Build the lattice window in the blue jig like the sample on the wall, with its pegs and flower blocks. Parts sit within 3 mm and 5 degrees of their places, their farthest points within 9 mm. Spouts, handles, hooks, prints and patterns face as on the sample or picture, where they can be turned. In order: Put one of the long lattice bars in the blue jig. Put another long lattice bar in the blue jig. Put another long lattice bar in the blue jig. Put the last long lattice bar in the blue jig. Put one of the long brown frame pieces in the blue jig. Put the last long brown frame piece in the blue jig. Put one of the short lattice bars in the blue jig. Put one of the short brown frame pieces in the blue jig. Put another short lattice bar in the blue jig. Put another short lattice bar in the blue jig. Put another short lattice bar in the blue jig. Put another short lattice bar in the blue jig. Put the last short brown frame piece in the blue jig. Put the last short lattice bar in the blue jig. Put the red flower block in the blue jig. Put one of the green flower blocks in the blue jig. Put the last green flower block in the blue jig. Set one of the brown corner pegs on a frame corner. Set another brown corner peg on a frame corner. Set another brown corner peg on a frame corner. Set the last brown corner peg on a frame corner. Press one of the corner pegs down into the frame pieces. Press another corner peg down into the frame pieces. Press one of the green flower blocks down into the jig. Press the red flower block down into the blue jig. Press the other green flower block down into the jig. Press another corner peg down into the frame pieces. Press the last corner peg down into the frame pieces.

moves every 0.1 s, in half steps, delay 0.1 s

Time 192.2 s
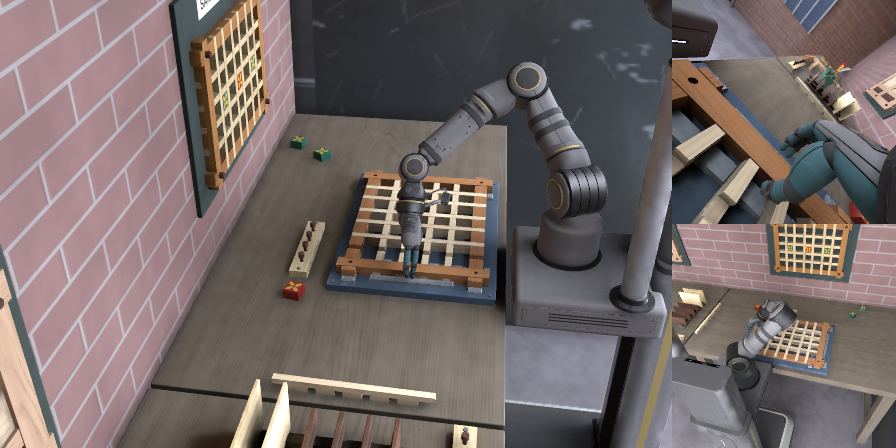C532 R541756618500600500483500401045t512513604i517570605m504569605e606673671

R477468445t500505500i500488500m500488500
R466484415t500505500i500488500m500494500
R457494394t500505500i500494500m500494500
R450498378i500497500
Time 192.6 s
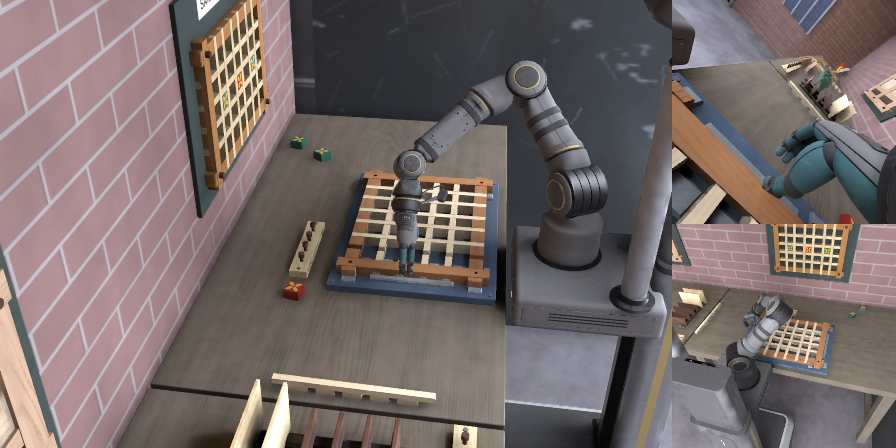C532 R537751606500600500483500401026t513519605i518557606m504559606e600670665

R447500373t500503499i500497499m500498499
R448500369500502500500t501513496i500491497m500495498
R448502369t500501500i500499500m500499500
R449502367i500502501
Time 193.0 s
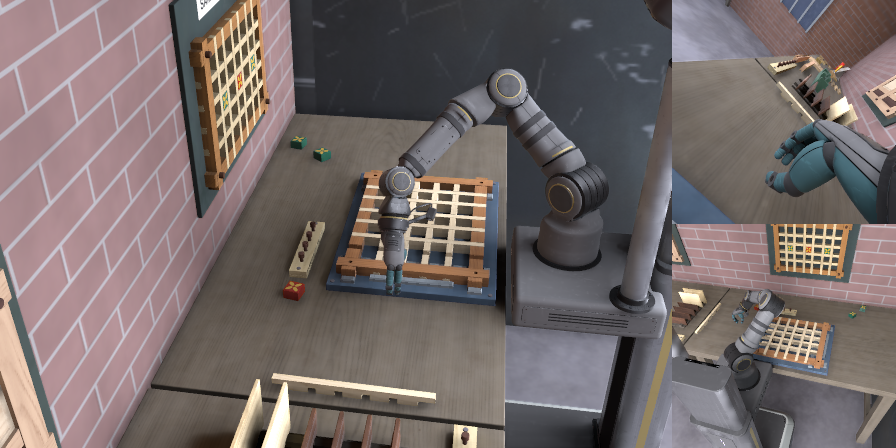C532 R530751589501600500483501401014t513526603i518552604m504555604e590671657

R447502367m500502501
R449500367
R448500369500502502500
R448502369
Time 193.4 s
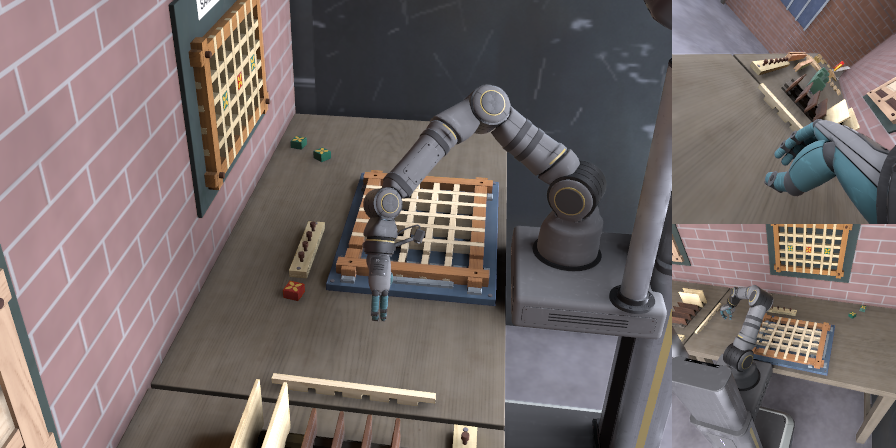C532 R521751565501600500483501402020t512523605i518556606m504556605e576676640

R448506369
R448518369
R447528373
R453534383
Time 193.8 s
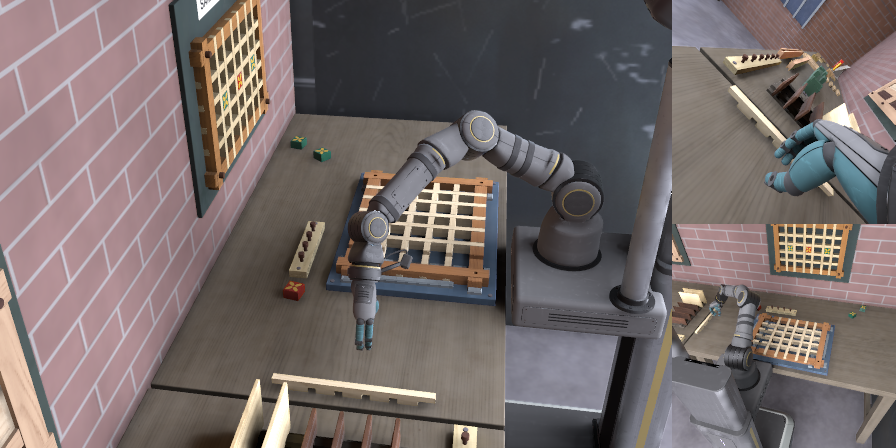C532 R513753544501600500482501402021t512523605i518556606m504556605e569684622

R459532401500502502500
R473524429
R482514456
hold
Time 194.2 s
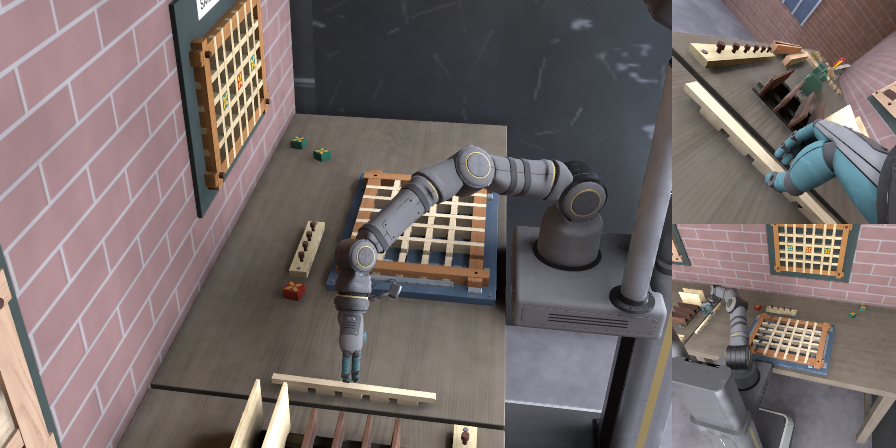C532 R508757531501600500482500402021t512523605i518556606m504556605e567695608

hold
R498502500
hold
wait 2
R502510500
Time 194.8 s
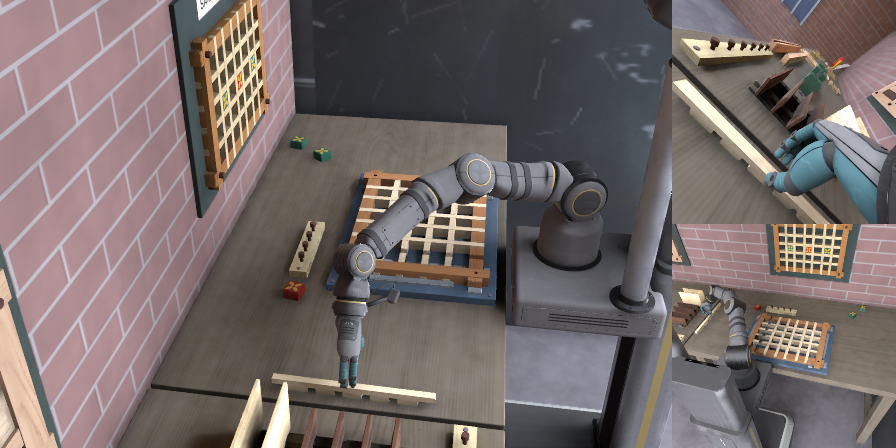C532 R507757530500600500481500402021t512523605i518556606m504556605e567696607

R502522499
R502532499
R502534499t500504500i500496500m500497500
R502528500t500506500i500494500m500495500
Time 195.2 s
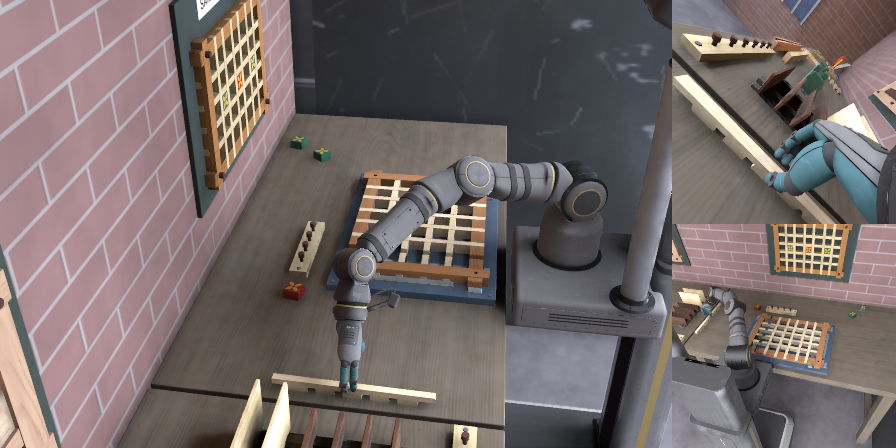C532 R507761530500600500481500402020t513523605i518555606m504556605e566697607

R502520500t500506500m500495500
R500512502t500506500i500494500m500495500
Rt500501500i500499500m500494500
Rt500504499i500497499m500499499
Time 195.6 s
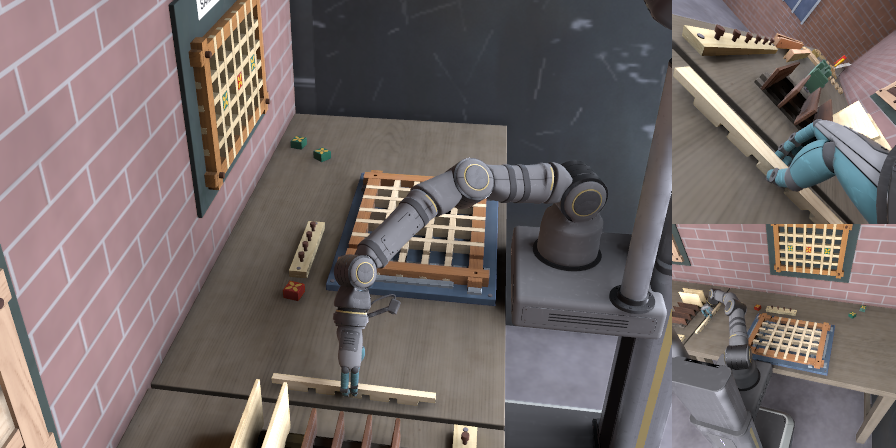C532 R507763530500600500481500402012t512526605i518551606m504551606e566698607

Rm500500499
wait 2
R502492500
R502480500
R502456507
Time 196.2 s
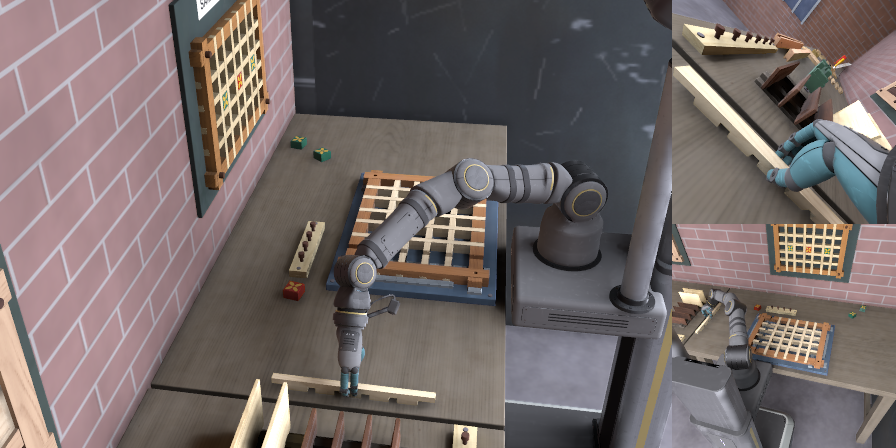C532 R507763530500600500481500402012t512527605i518551606m504552605e566698607

R505434514
R511420532
R518418552
R528436577500498500500
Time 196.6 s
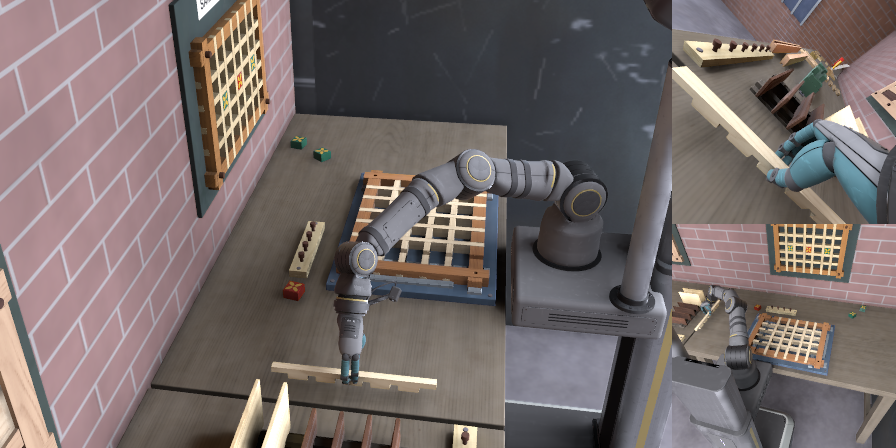C532 R508753532500600500481500402012t512527605i518551606m504552605e568690611

R535460598
R543482614e530438609
R547494625
R551500633
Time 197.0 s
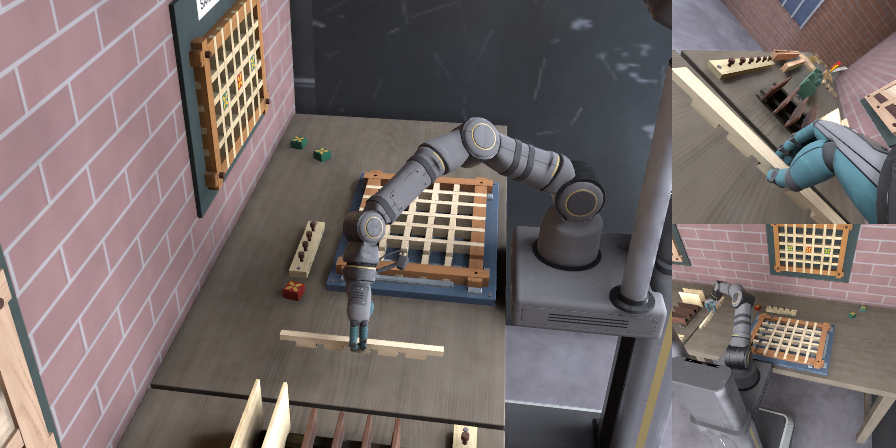C532 R512746545499600500482500402012t512527605i518551606m504552605e571681623

R550500636
R552502637
R552502637
R552502637
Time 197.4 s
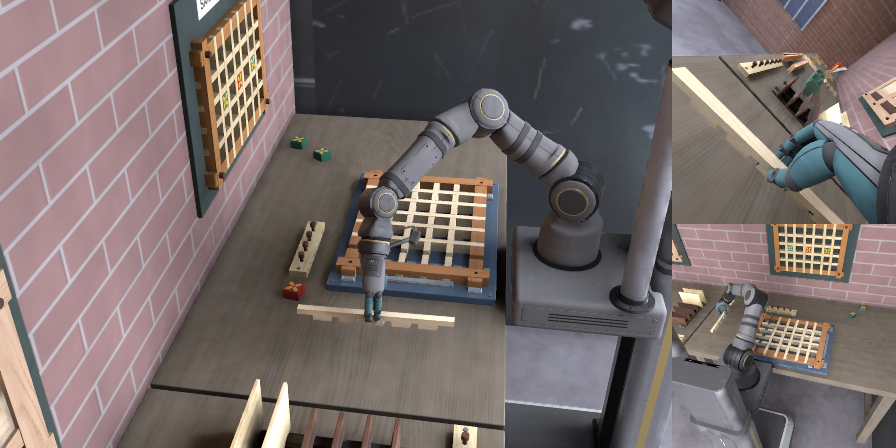C532 R521746568499600500482500402012t512527605i518551606m504552605e581672644

R550502636
R550502636499498498500
R550502636
R550500636
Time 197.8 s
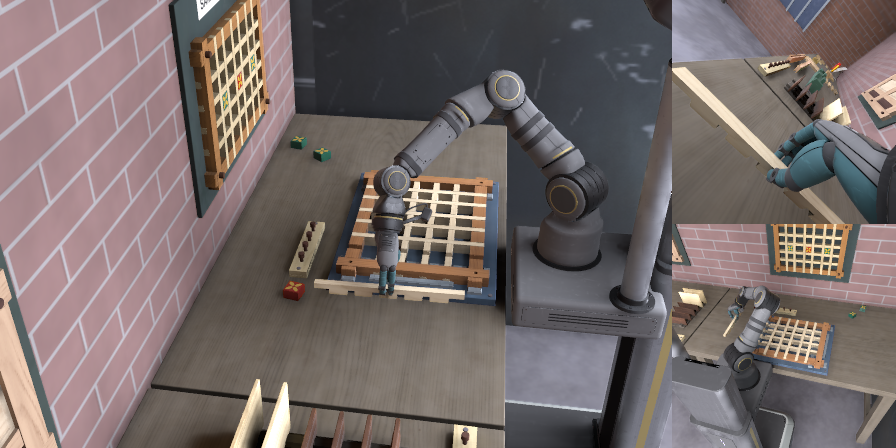C532 R528746590500600500482500402012t512527605i518551606m504552605e592669657

R551500635500498500500
R549500634t502504499
R549502632
R545502625
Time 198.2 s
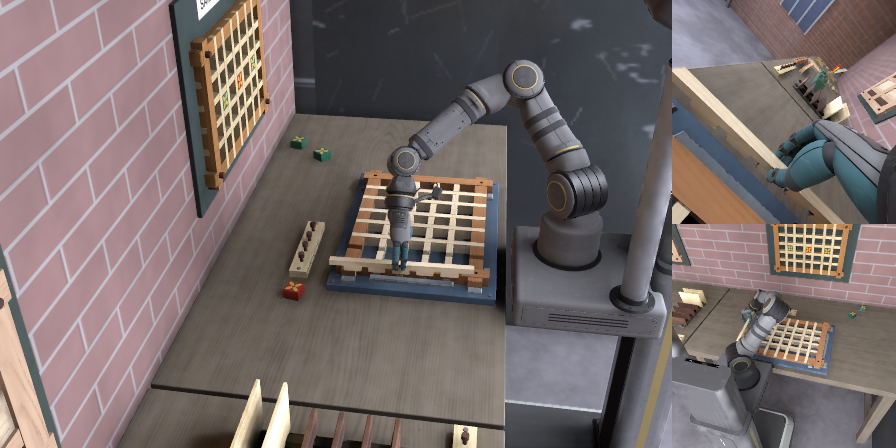C532 R536746611499600499483499401012t513527605i518551606m504552605e605669667

R542504612
R533514591
R526524568
R515526545
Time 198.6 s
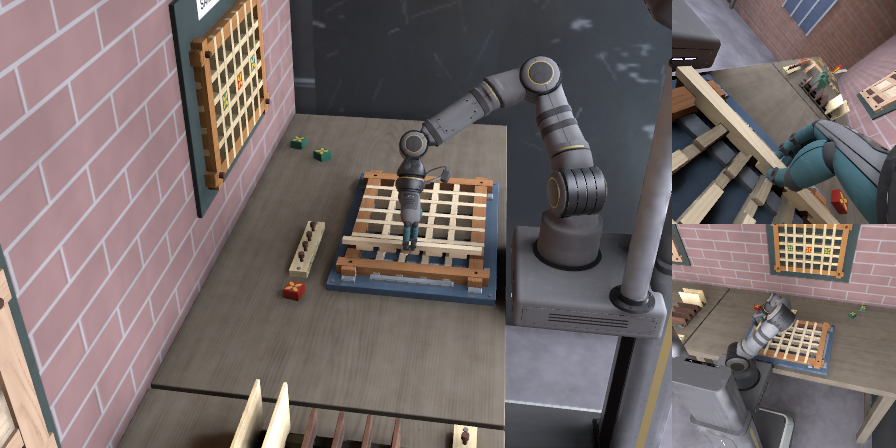C532 R542747628499600499483499401012t513527605i518551606m504552605e614670671

R510522527
Rt500504499
hold
hold
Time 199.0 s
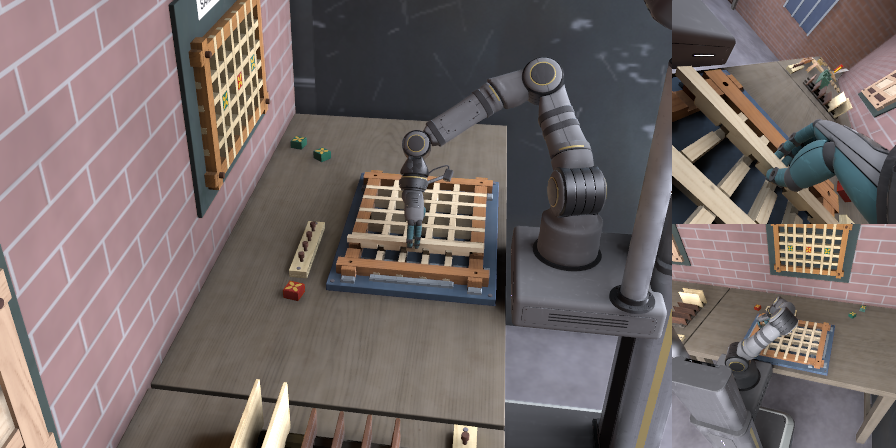C532 R544751633500600499483499401012t513527605i518551606m504552605e615671673

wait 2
R500502500
R502504499
R504506499502498500500
R504506499
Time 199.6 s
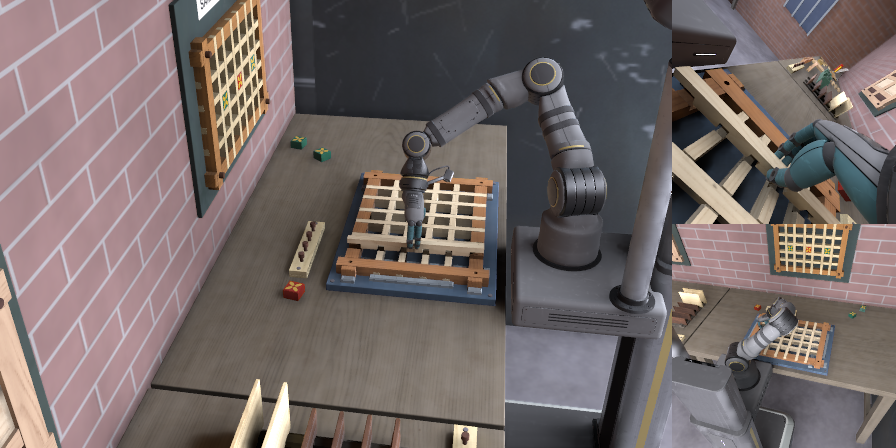C532 R544751633500600500483500401012t513527605i518551606m504552605e615671673

hold
R502506500
R502508500
R500510500
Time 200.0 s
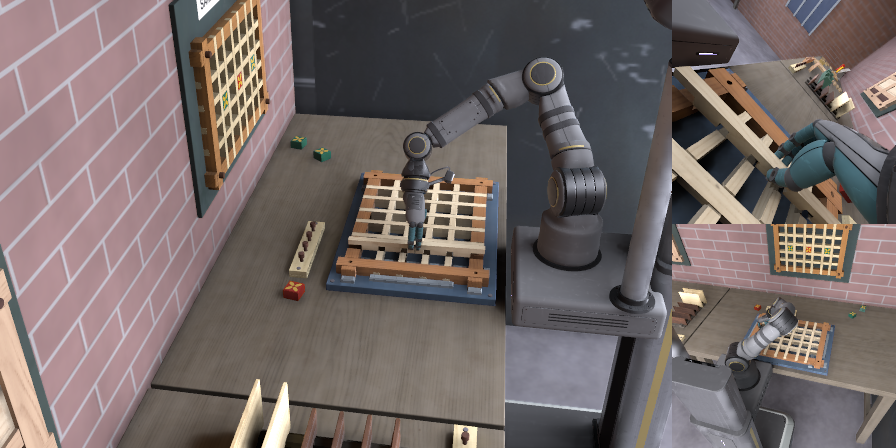C532 R544752633499600500484500401012t513527605i518551606m504552605e615671672

R500508500
R500506500
hold
Rt499503499
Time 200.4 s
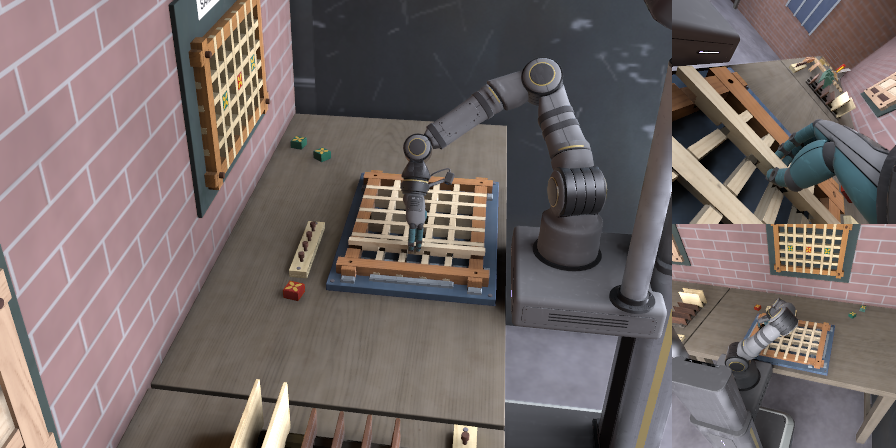C532 R544753633499600500484500401011t513527605i518551606m504552605e615672673

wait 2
R498502501t500511497i499492498m500497499
Rt502523491i499485494m500493497
Rt504533483i499478489m500489495
R498502501t504533482i499477488
R498504501m501489495
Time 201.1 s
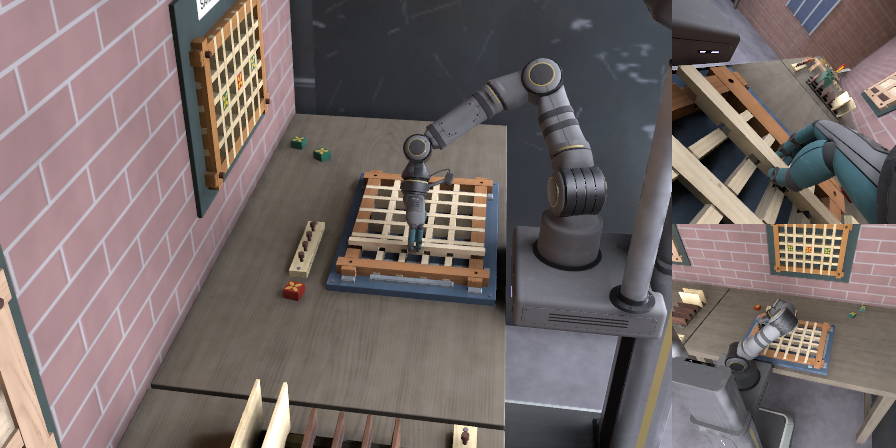C532 R544753633500600500484500401008t512529604i516550605m503551605e614672673

R498508501
R498514501t504532483
R498518501
R498520501
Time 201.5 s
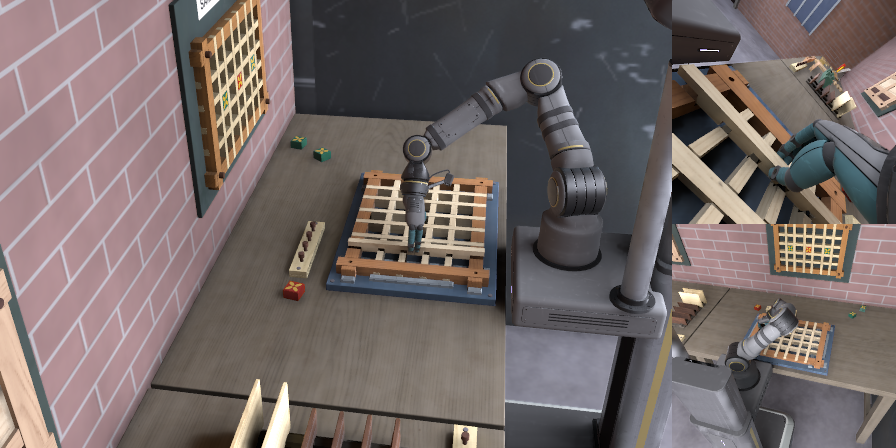C532 R544754633499600500484500401008t512530604i516550605m504551605e614672673

R498520501
R498522501
R498522501
R500520500
